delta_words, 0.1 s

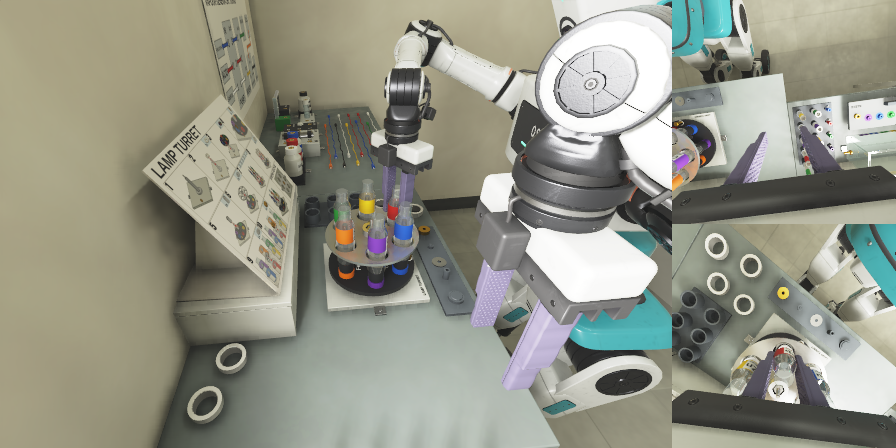R 114 397 602, -1 100 0, 56 1 -83, 37. L 154 302 198, 0 100 0, 8 0 -100, 60. Base. Camera 547, -3 58 81, 100 5 0

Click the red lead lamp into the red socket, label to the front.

R up 2 tipaway 0 close 35 L left 1 up 1 B500500500
